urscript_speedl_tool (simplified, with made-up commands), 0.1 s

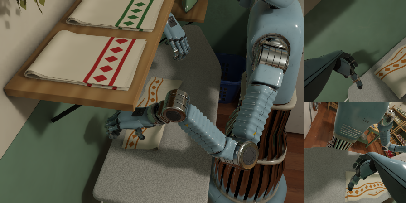R 59 798 1151, -23 94 26, 63 35 -70, 65, tips 16 48 128, 25 130 127, 7 130 128, -11 131 122, -27 133 106. L -109 801 690, 0 100 0, 94 0 -33, 65, tips 16 -48 128, 25 -130 127, 7 -129 127, -11 -130 123, -28 -133 106. Camera 1832, -3 69 72, 100 4 0

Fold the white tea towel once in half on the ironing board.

right: speedl(in_tool([0.008, 0.002, -0.004, 0.00, 0.03, 0.04]), a=5)
right: rq_move(101)
right: set_thumb([0.000, 0.000, 0.000])
right: set_index([0.000, 0.000, 0.000])
right: set_middle([0.000, 0.000, 0.000])
right: set_ring([0.000, 0.000, 0.000])
right: set_little([0.000, 0.000, 0.000])
left: speedl(in_tool([-0.005, 0.004, -0.011, 0.00, 0.00, 0.00]), a=5)
left: rq_move(102)
left: set_thumb([0.000, 0.000, 0.000])
left: set_index([0.000, 0.000, 0.000])
left: set_middle([0.000, 0.000, 0.000])
left: set_ring([0.000, 0.000, 0.000])
left: set_little([0.000, 0.000, 0.000])
